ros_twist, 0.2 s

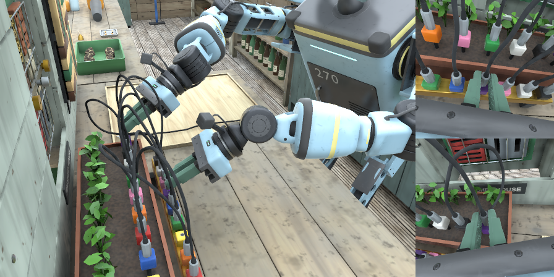R 811 -46 165, 86 -2 -52, -2 -100 0, 13. L 796 135 115, 77 -34 -54, -40 -92 0, 13. Base. Camera 1070 679 577, -48 -71 -52, -83 56 0

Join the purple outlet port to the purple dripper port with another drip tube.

right_twist: {linear: {x: -0.001, y: 0.000, z: -0.052}, angular: {x: -0.01, y: 0.08, z: 0.00}}
right_gripper: {position: 0.000}
left_twist: {linear: {x: 0.003, y: -0.001, z: -0.055}, angular: {x: 0.04, y: 0.07, z: 0.00}}
left_gripper: {position: 0.000}
cmd_vel: {linear: {x: 0.000, y: 0.000}, angular: {z: 0.00}}
